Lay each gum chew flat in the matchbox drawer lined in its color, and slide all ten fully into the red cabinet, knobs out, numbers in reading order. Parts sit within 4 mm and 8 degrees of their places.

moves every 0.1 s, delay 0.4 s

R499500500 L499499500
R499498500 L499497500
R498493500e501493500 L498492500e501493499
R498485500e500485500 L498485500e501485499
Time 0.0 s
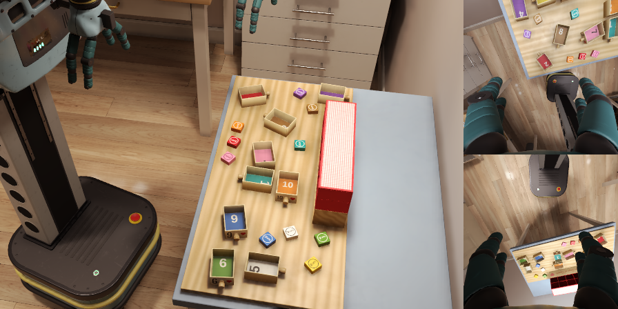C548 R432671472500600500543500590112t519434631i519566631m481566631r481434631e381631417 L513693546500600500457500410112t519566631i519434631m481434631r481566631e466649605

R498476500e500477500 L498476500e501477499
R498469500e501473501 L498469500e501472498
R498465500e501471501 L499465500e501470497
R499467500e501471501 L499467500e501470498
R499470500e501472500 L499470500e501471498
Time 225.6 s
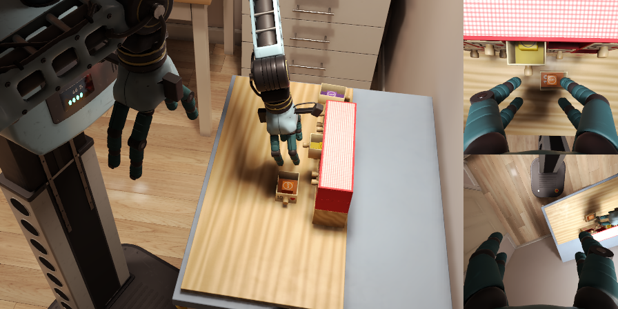C548 R470637388500600500553500585112t519434631i519566631m481566631r481434631e413597340 L530733468523597497483500401058t518537631i519462631m481463631r481537631e507650540

L518499497
L511499498
hold
hold
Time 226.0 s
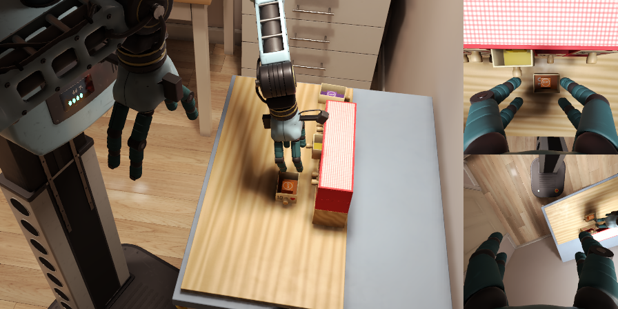C548 R470637388500600500553500585112t519434631i519566631m481566631r481434631e413597340 L534733464521598497483500401058t518537631i519462631m481463631r481537631e510652536

hold
hold
L497500501500498500500i500501500
L493501504500494500500t500501500m500499500r500501500
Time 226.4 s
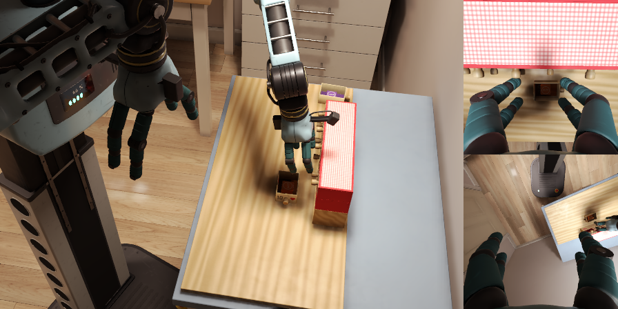C548 R470637388500600500553500585112t519434631i519566631m481566631r481434631e413597340 L537733463521598497483500401058t518537631i519462631m481463631r481537631e510652535

L484502512500483501500i500500499
L475504520500472502500
L467505529500462504500i500499500
L464506535500456504500
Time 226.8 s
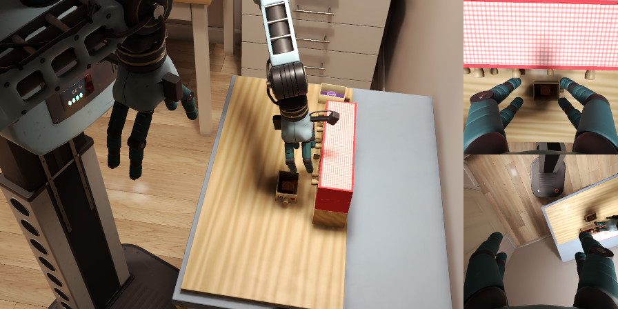C548 R470637388500600500553500585112t519434631i519566631m481566631r481434631e413597340 L537733464521598497485500401058t518537631i519463631m481463631r481537631e510652535

L467507541499452505500
L471508545499450504500
L479508549498450504500
L486508552498450504500
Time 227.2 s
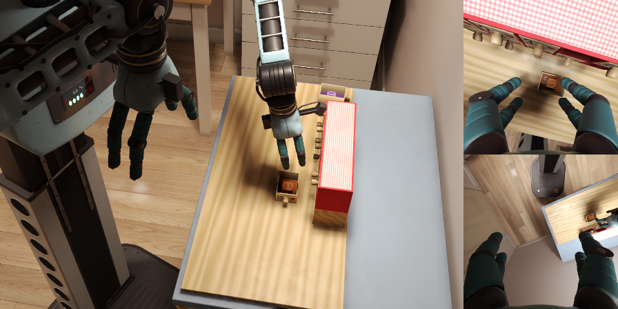C548 R470637388500600500553500585112t519434631i519566631m481566631r481434631e413597340 L530734470519598502515500401059t518538631i519462631m481462631r481538631e508651538

L497507554497450504500
L509507556497450503500
L521507556497450502500
L531507554497450502500
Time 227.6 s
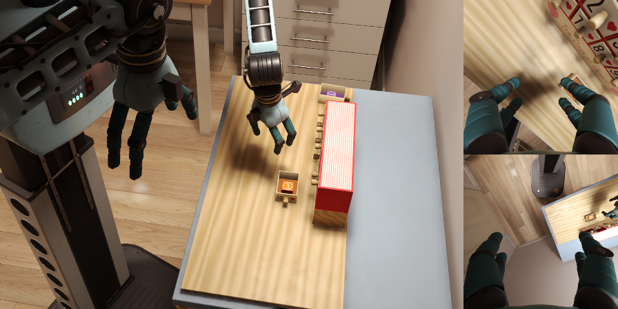C548 R470637388500600500553500585112t519434631i519566631m481566631r481434631e413597340 L521737485511599509565499424060t518538631i519462631m481462631r481538631e503646544

L540507551496450501500
L547507547496450500500
L553506544496450499500
L556506541496451498500
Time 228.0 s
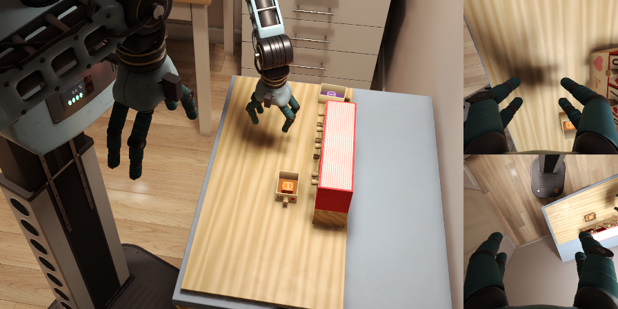C548 R470637388500600500553500585112t519434631i519566631m481566631r481434631e413597340 L524740503502600509595500470060t518538631i519462631m481462631r481538631e497637550

L558506539497451497500
L559506537497451497500
L559507536498450496500
L559507534498451496500
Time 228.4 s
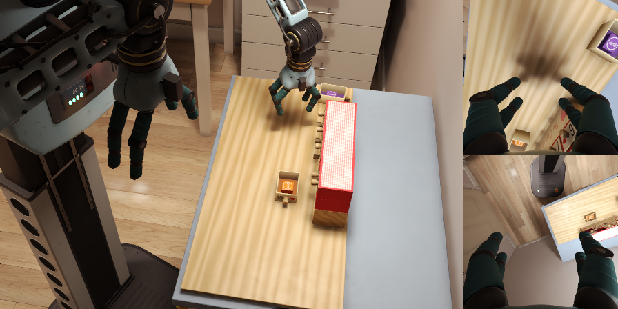C548 R470637388500600500553500585112t519434631i519566631m481566631r481434631e413597340 L539743518498600504596501526060t518538631i519462631m481462631r481538631e496635551

L555507530498454496500
L549505526499459496500e522528473
L535504519500469496500
L522502512501480497500
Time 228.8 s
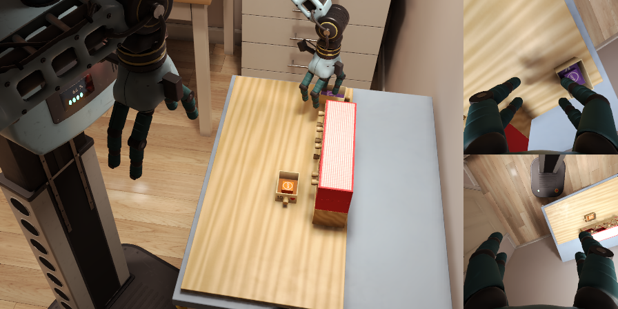C548 R470637388500600500553500585112t519434631i519566631m481566631r481434631e413597339 L558745531499600499568501574060t518538631i519462631m481462631r481538631e500641548

L510500505
hold
hold
hold
